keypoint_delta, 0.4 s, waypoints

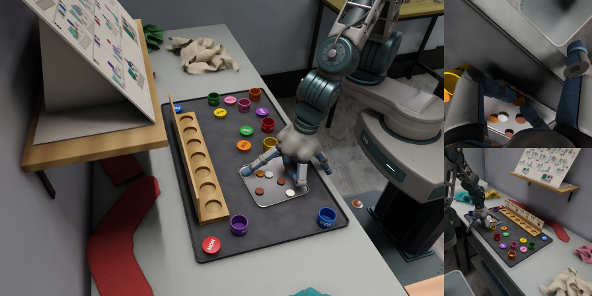R 165 655 591, -15 99 -3, 15 0 -99, 16, tips 0 -17 126, 117 0 144, 0 18 126, -114 0 147. Base. Camera 650, -1 69 73, 100 1 0

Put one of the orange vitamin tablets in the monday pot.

R500480505501500496499500504t500500500i494500505m500499499r501500500 B500500500
